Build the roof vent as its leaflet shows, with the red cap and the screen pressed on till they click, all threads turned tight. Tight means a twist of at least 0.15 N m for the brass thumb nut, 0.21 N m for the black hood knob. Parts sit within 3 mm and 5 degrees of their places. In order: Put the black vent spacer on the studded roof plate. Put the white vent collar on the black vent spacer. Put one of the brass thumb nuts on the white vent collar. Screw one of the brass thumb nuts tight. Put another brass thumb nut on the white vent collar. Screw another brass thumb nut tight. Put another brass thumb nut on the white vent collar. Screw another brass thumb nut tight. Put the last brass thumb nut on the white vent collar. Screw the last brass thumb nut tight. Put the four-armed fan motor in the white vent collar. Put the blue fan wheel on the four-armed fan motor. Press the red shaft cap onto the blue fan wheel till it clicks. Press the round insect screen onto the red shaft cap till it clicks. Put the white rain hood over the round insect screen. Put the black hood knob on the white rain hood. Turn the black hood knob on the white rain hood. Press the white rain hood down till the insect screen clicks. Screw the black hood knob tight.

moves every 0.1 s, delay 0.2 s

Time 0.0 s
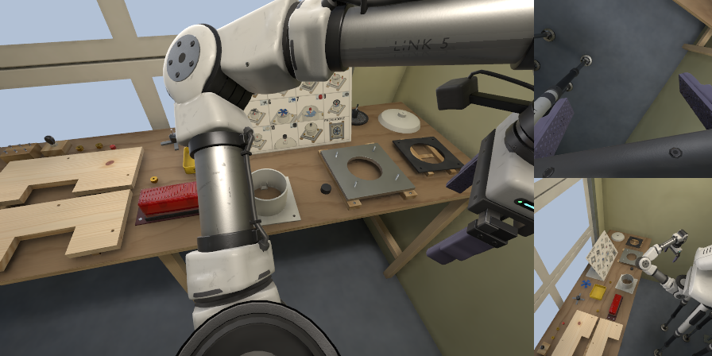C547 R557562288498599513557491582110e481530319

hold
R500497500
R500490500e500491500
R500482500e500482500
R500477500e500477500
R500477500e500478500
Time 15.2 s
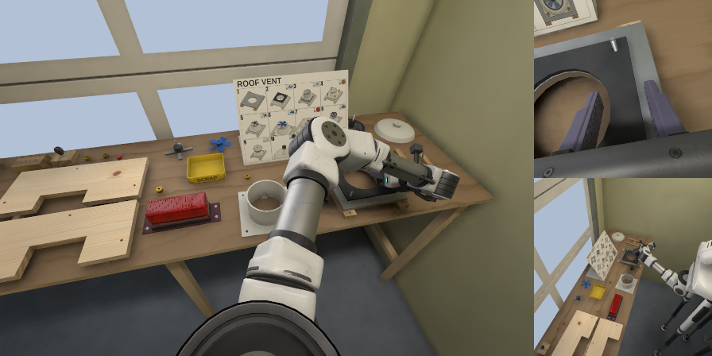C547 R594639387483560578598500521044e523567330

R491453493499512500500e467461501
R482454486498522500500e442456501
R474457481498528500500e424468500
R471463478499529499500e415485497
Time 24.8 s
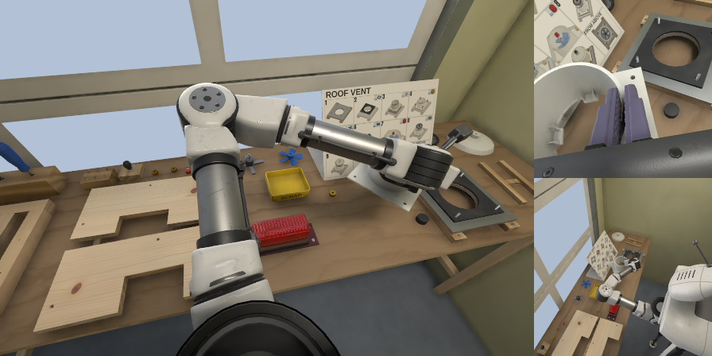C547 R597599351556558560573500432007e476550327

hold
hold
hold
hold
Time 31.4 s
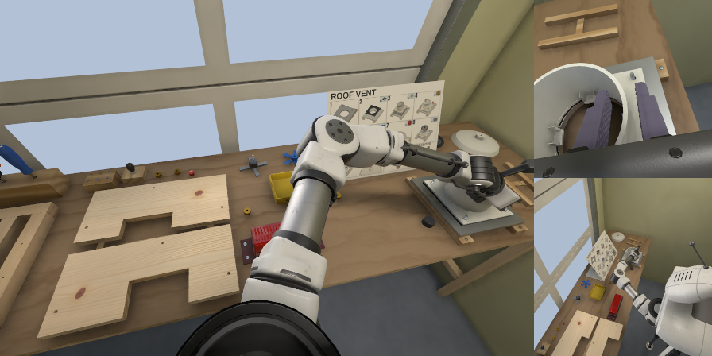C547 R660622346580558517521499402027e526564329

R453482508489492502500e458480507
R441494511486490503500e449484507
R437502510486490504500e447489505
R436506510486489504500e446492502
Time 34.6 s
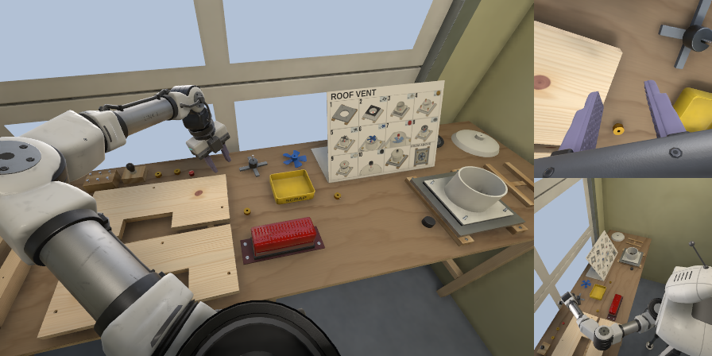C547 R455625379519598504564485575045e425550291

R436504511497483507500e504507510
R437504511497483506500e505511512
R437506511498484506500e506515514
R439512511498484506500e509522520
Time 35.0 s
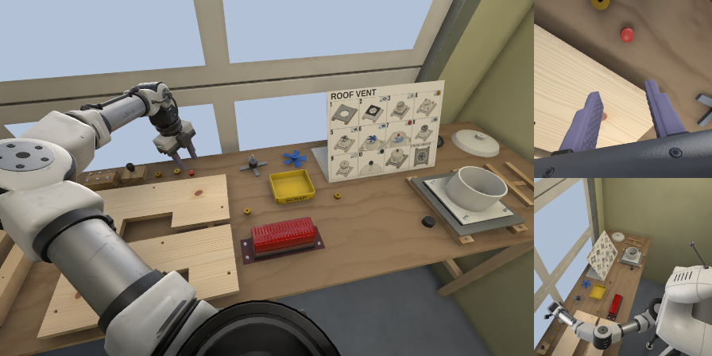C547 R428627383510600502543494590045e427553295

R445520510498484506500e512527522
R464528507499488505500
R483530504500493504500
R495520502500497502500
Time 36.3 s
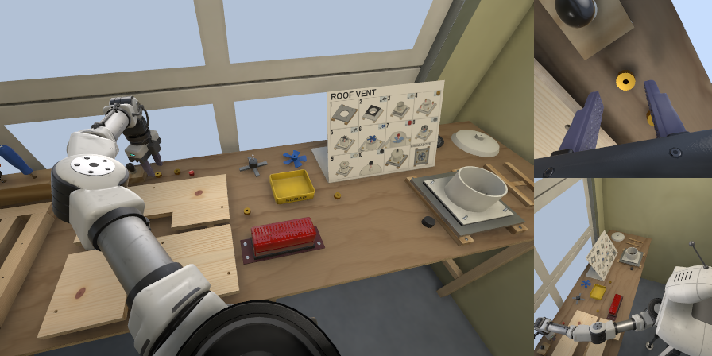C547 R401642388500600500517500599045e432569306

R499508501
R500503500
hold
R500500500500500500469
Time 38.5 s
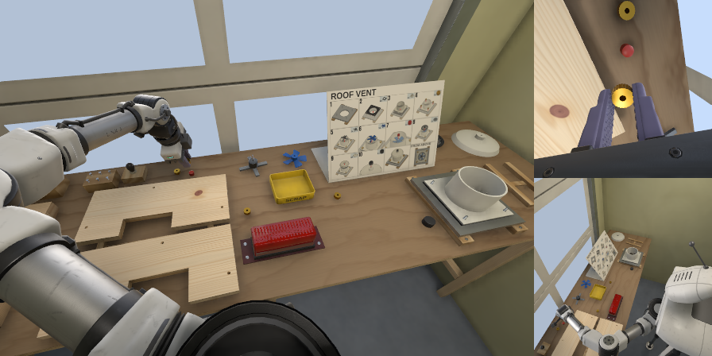C547 R441625382507594533485468594021e418549276

R564495491513489490500e502490496
R564495490513489489500e506485502
R565496489512489489500
R564496489511490489500
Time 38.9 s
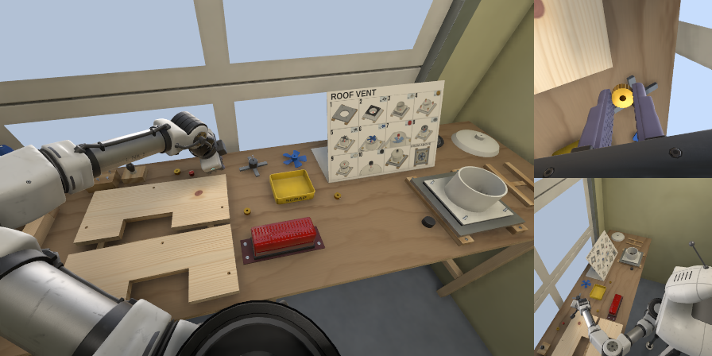C547 R468623378511584553465454582021e418546274

R563496490511491488500
R563495490511491488500
R564494490511492489500e508543535
R564494490510493490500e517539542
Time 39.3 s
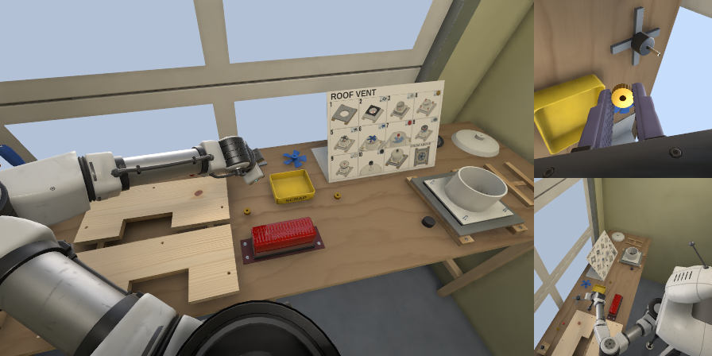C547 R495621374515572568447448567021e418558282

R563496489508493490500e526535547
R563497488502493491500e537525552
R563498486495494493500e546515553
R562499486489493494500e555509552
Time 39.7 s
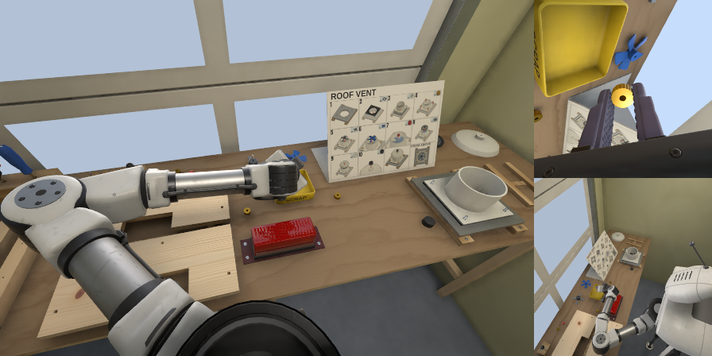C547 R522619369517560578433449554021e429572302

R562500485486492495500e560505548
R562500484484491495500
R562501484483490494500e567506536
R562501484482489494500e569505529
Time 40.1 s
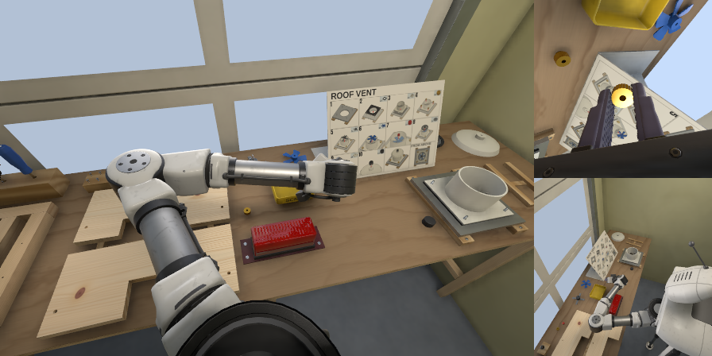C547 R549619363515571569423465553021e454576323

R562500484481488495500
R562499483481488496500
R562499483482487496500e570503510
R562499483483486497500e571501504
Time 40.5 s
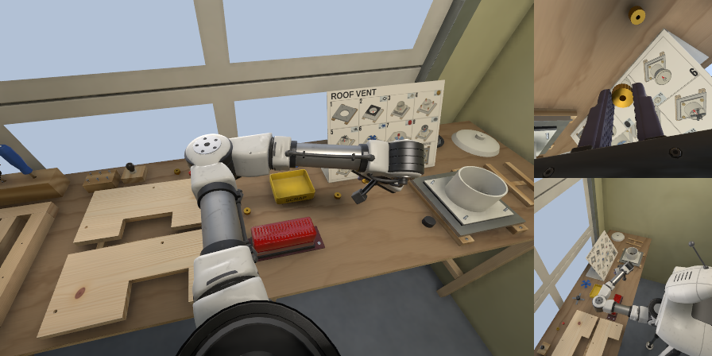C547 R575619357511586550412485545021e483578333

R562498483483486498500e572502498
R562499483483486499500e572502492
R562498484484487500500e571498486
R562498484485487500500e571495480
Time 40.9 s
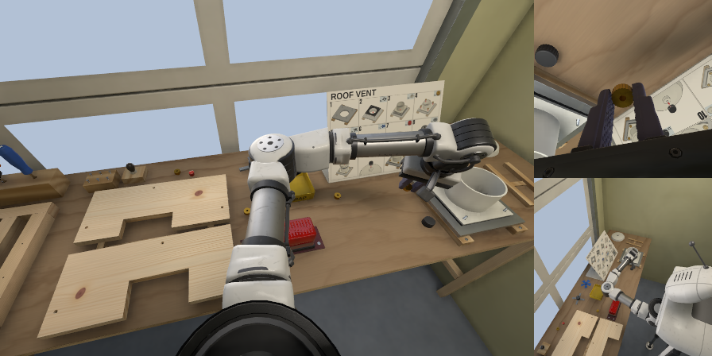C547 R602619350506596527404498529021e514580332

R561497484487488501500e570492473
R557497486489490501500e567491468
R550497489492492501500e559490463
R534498494496495500500e539489472
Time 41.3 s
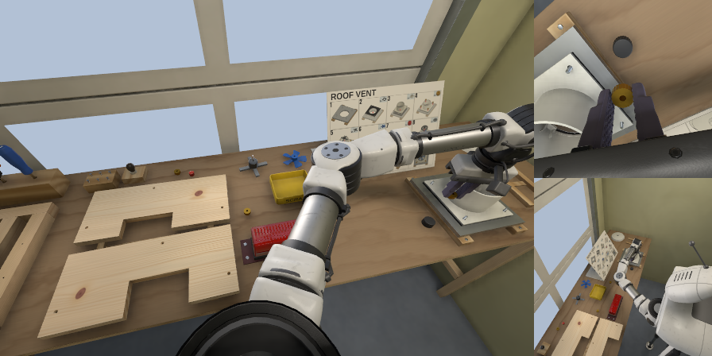C547 R628618342501600506401500511021e544576321

R519499497e520493484
R508499501e509498493
R503500501
hold
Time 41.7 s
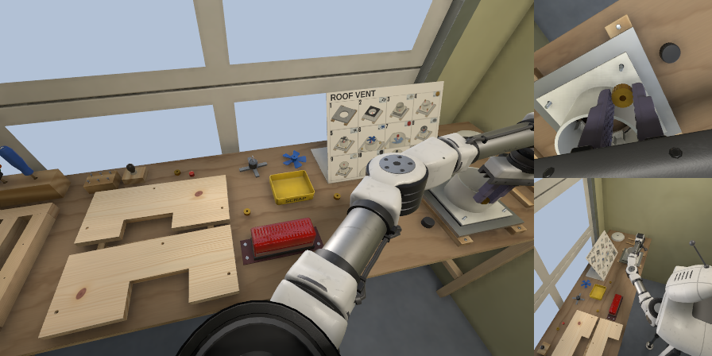C547 R641618339500600499400500504021e556574313

hold
hold
hold
R499513500
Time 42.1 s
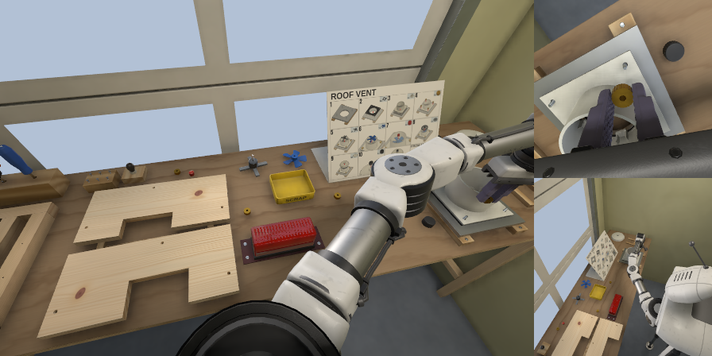C547 R641617339500600500400500505021e556573312

R499525500
R498529500
R499526500
R499523500
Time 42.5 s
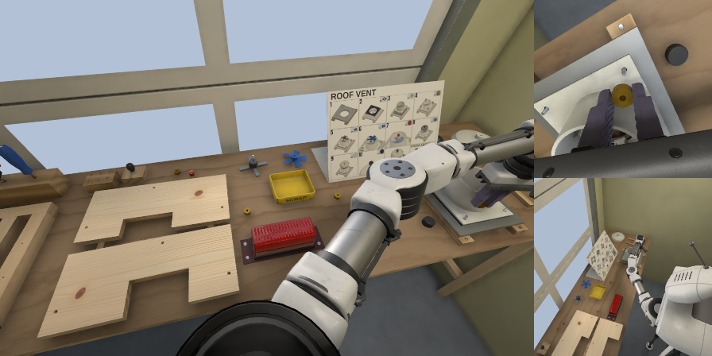C547 R640625339500600500400500505021e555578313

R500518500
R500510500
hold
hold
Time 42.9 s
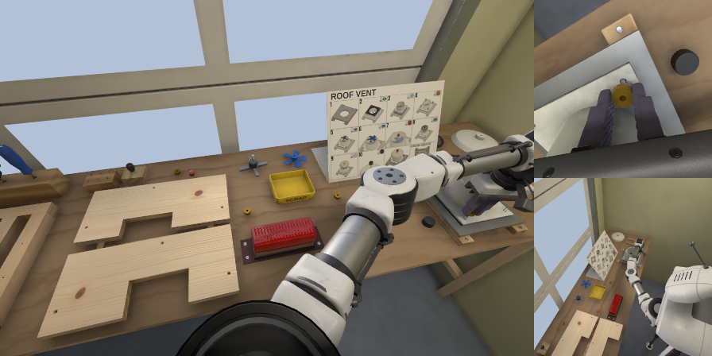C547 R640633340500600500400500505021e554582314

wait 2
R500501499
R500503499
R500504500
R500504500
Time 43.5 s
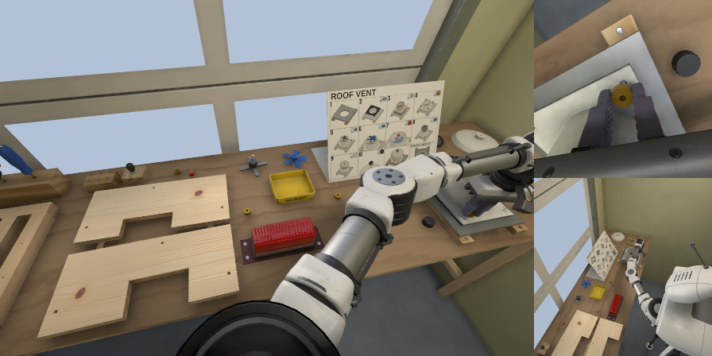C547 R640633339500600500400500505021e554583314

R500504500
R500504500
R500504500
R500504500
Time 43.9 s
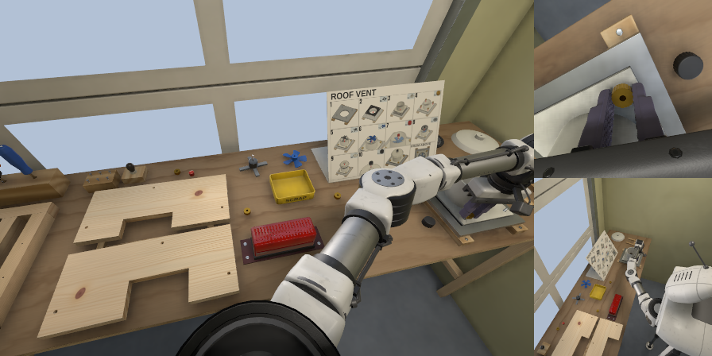C547 R640635339500600500400500505021e554584314

R500503500
R500503500
hold
R500500500
hold
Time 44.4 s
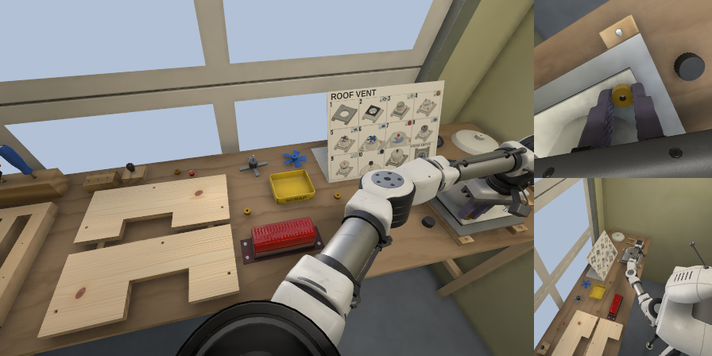C547 R640636339500600500400500505021e554584314

hold
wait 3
R500500500500504499500
R500500500500524499500
R500500500500545500500
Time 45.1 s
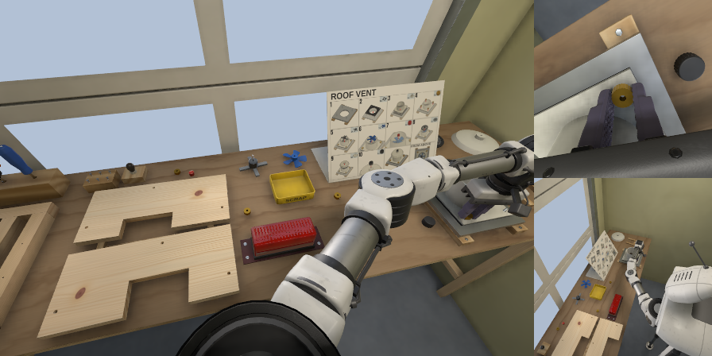C547 R640636339500600500400500507021e554584314

R500500500500555500500
R500500500500557500500e498495501
R500501500500558500500
R500501500500558500500
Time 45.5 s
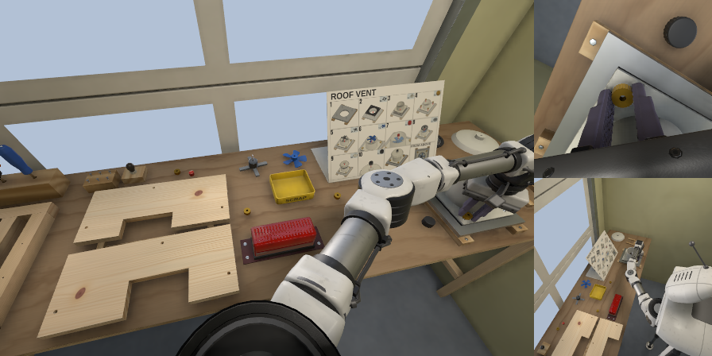C547 R640636339500600500430500571021e554584314

R500501500500558500500
R500501500500558500500e499498500
R500501500501558500500
R500501501501558500500
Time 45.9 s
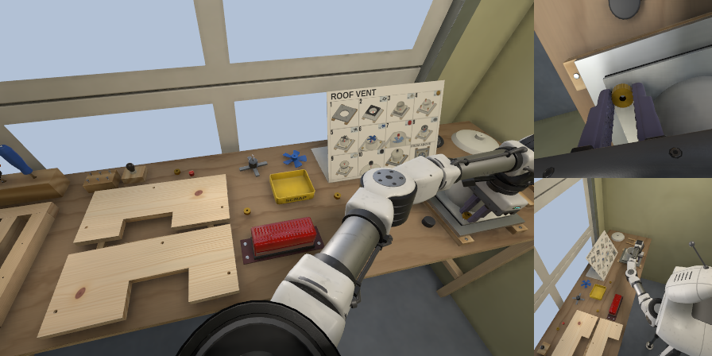C547 R640636339500600499507501600021e554583314

R500501501500558500500e499498500
R500501501500558499500
R500501501501558499500
R500501501501558500500e498496501
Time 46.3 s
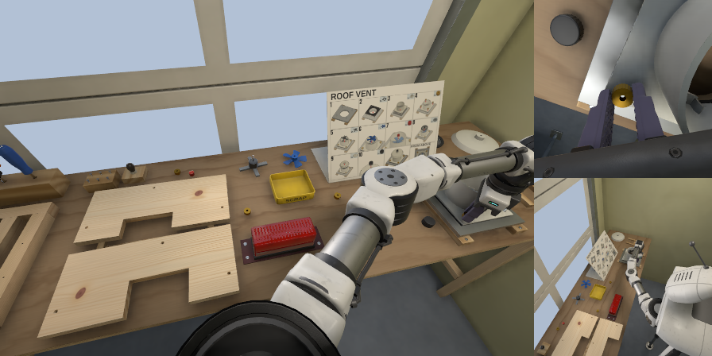C547 R640636339500600499580500560021e554582314

R500501501501557500500
R500501501501557499500
R500501501501558499500
R501501501501558500508e500498500
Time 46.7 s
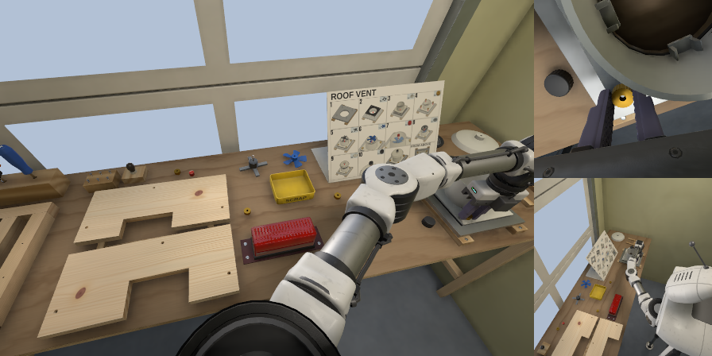C547 R640636339500600500598500481021e554581315

R501501501500558500500
R501501501500550500510
R501501501500512500500
R501501501500470499500e500500501
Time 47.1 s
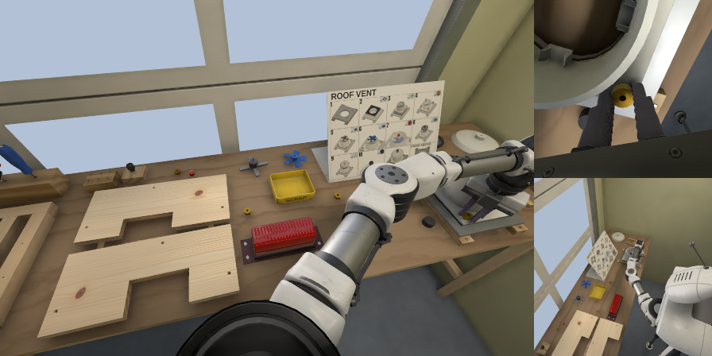C547 R640636339500600500554500416023e554581314

R500500500500448499500
R500499500500443500500
R500500500500443500500e501500500
R500500500500443500500
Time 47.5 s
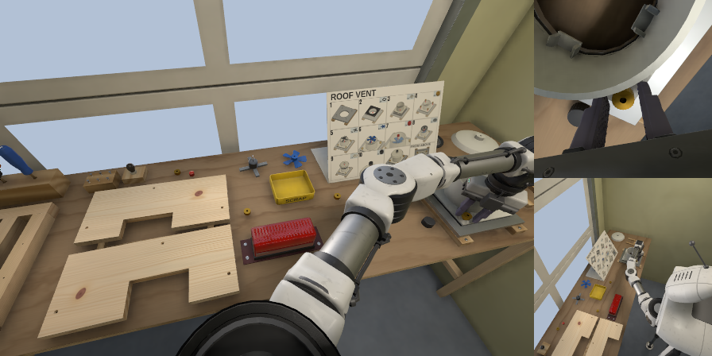C547 R640637339500600500592500461031e554582314

R499499500500444500500
R500500500499444500500e500501499
R500500500499443500500
R500500500500443500500
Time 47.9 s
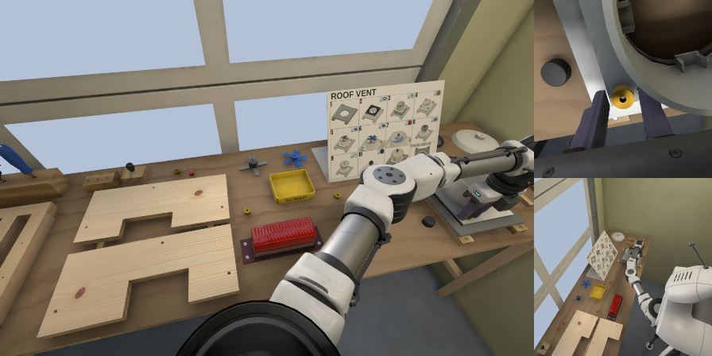C547 R640636339500600500591500541031e553582314

R500500500500444500500e499502500
R500500500500444500500
R500500500500443500500e500500500
R500501500499443500500
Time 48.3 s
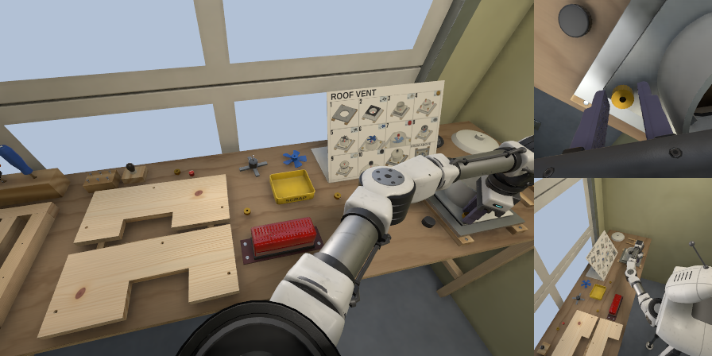C547 R640636339501600500532500595031e553583314

R500500500499444500500
R500500500499444500500e499500500
R500500500500443500500
R500500500500443500500
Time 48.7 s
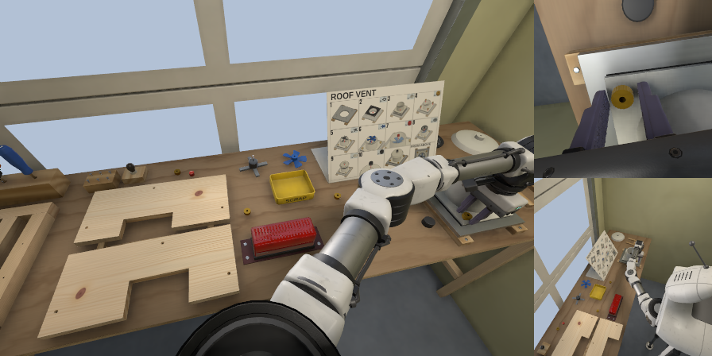C547 R640637339501600499452501588031e553584314

R500500499500444500500
R500500500500444500500
R500500500499443500500e502501499
R500500500499443500500
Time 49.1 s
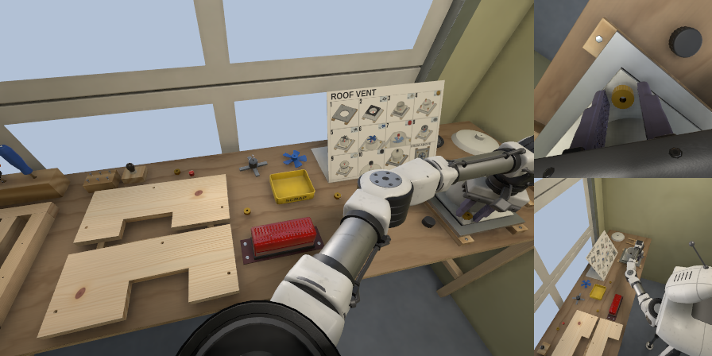C547 R640636339500600500403500524031e554585314

R501500500500444500500
R500501500500444500500e500502500
R500500500500443500500
R500499500500443500484
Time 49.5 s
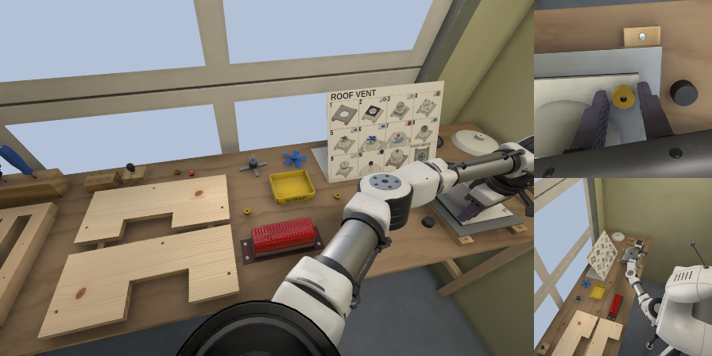C547 R640637339500600500417500444031e554586313

R500500499500444500500
R500500500500447500500e498500500
R500500500500466499500
hold
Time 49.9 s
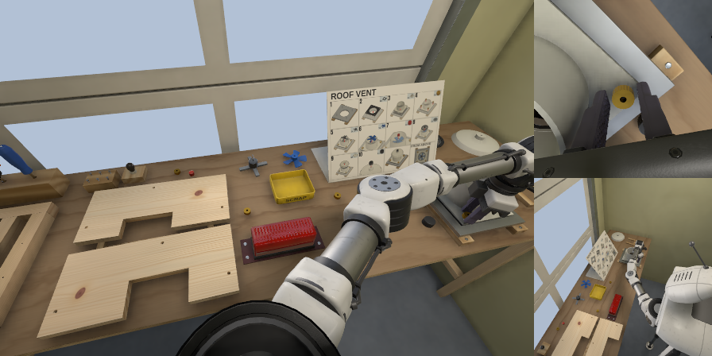C547 R640636339500600500483500401022e554587313

R500500500500498500500
R500500500500500500492
hold
hold
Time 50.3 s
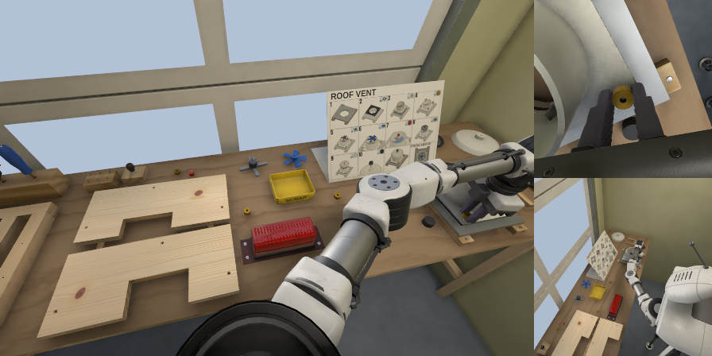C547 R640636339501600500495500400021e554587314

R500500500500523500500
R500500500500546500500
R500500500501556500500
R500500501501556500500
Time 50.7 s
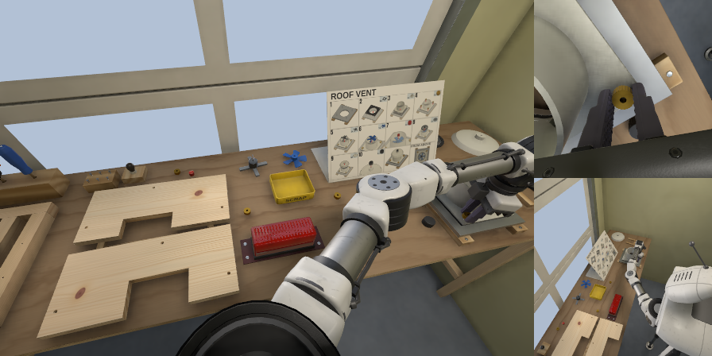C547 R640636339501600500463500407021e554587314

R500500501501557500500e500494502
R500500501501557500500
R500500501501556500500
R500500501501556500500
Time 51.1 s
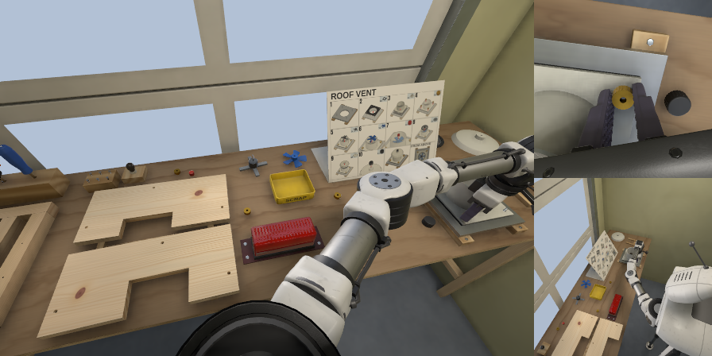C547 R640636339500600500407500465021e554585314

R500500501501557500500e500496501
R500500501501557500500
R501500501501556500500
R501500501500556500500
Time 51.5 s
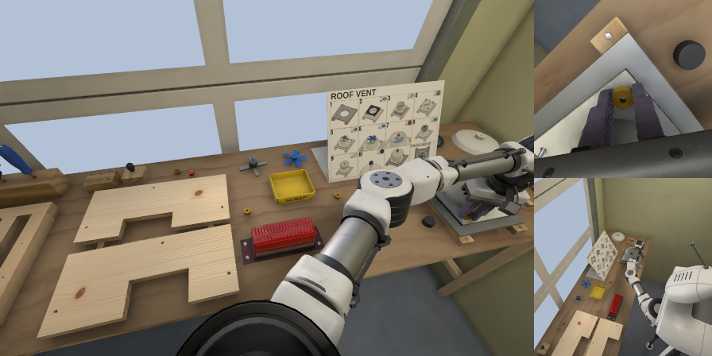C547 R640637339500600500411500545021e554584314

R501500501500557500500e499495500
R501500501501557500500
R501500501501557499500
R501501501501556499500
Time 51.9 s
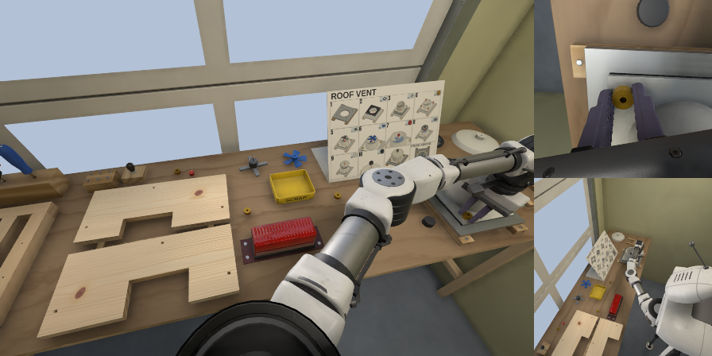C547 R640636339500600499472501596021e554583314

R501501500501556500500e500496500
R501501500501557500500
R501501500500557500500
R501501500500557499500
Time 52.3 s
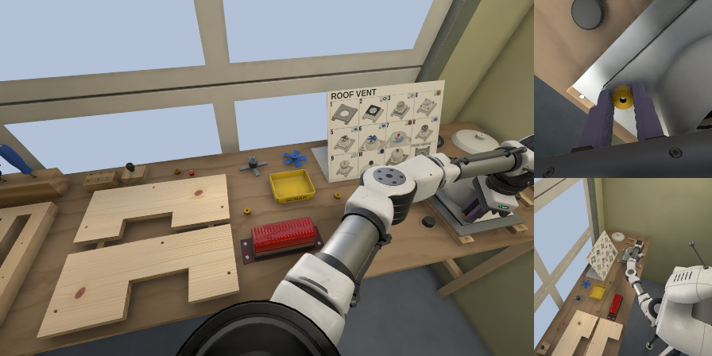C547 R640637339500600500552500585021e554582314

R501501500500557499500e498498501
R501501500500557500500
R501501500501556500500
R500501500501556499500
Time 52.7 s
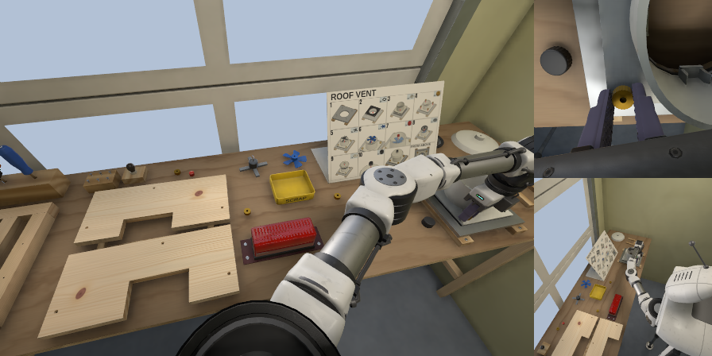C547 R640637339500600499598500519021e554582314

R500501500500557500500e498498501
R500501500500557500508
R500501500500557500500
R500501500500549500510
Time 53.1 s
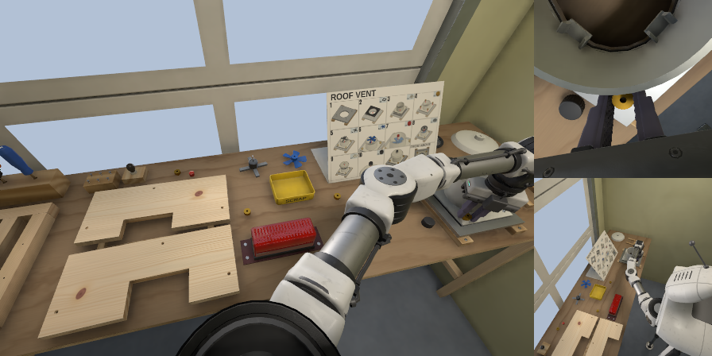C547 R640637339500600500574500433021e553582315

R500501500500509500500e499496501
R500499500500465500500
R500499501500443500500
R500499500500439500500
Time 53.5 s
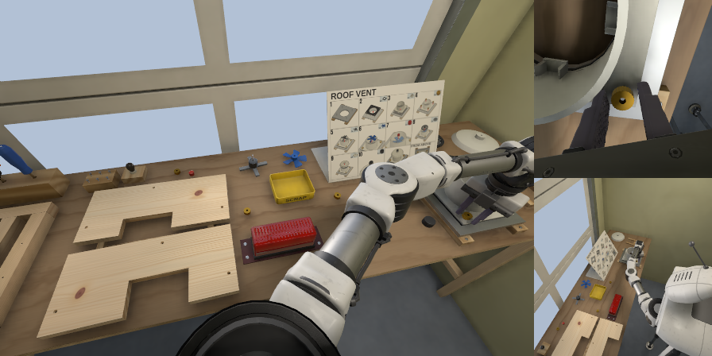C547 R640636339500600500570500429031e553580315

R500500500499439500500
R500501500499439500500e500501499
R500501500500439500500
R500500500500439500500
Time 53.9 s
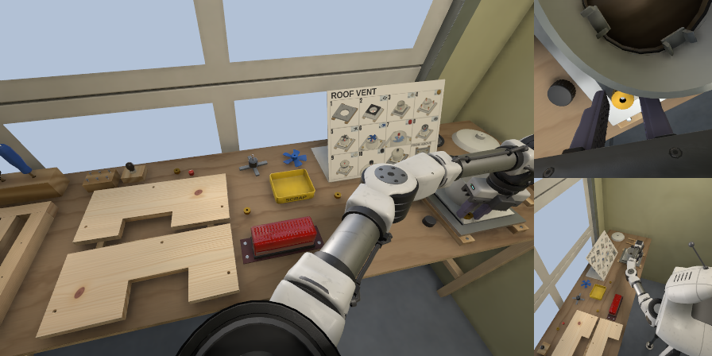C547 R640637339500600499600500510031e554582314

R500501499500439500500e499500501
R500500500500439500500
R500499500500440500500
R500499500499440500500
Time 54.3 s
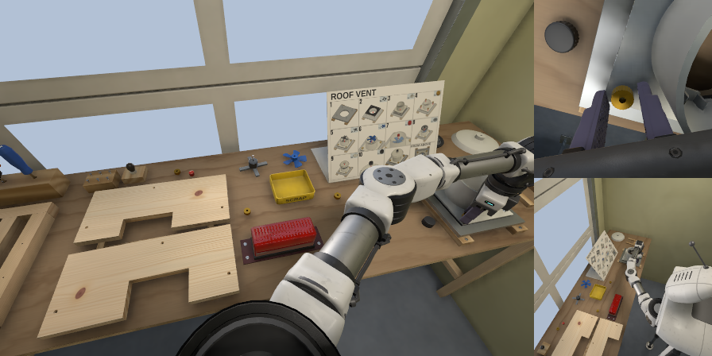C547 R640636339500600500555500584031e553582314

R500500500499439500500
R500500500500439500500e500499500
R500500500500439500500
R500500500500439500500
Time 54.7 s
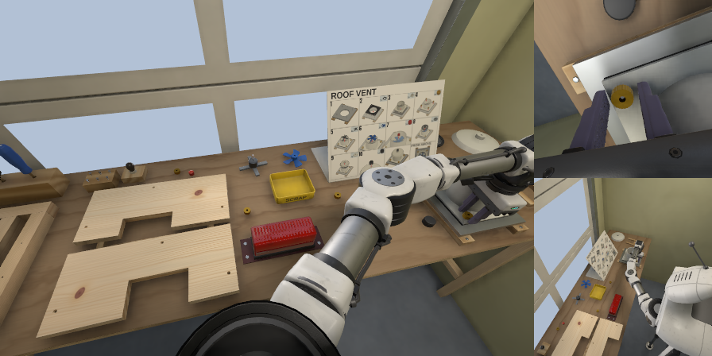C547 R640636339500600500470500595031e553583314

R500501500499439500500
R500500500499439500484e500503499
R500500500500439500500
R500500500500443500500e499501500
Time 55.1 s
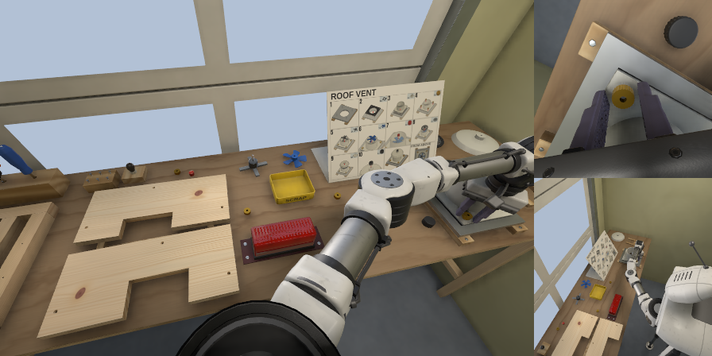C547 R640637339500600500407501536031e554585314

R500500500500464500500
R500500500
R500500500500498500500
hold
